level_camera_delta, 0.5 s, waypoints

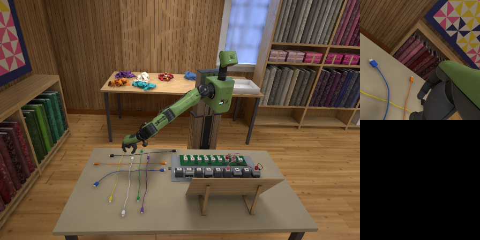R -258 794 1050, -13 97 19, -98 -15 10, 15, tips 15 26 124, 15 68 126, 7 43 74, -10 40 66. Base. Camera 1801, 3 47 88, 100 -6 0

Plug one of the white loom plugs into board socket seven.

R442565495516461506499t500500500i500500500r500500499
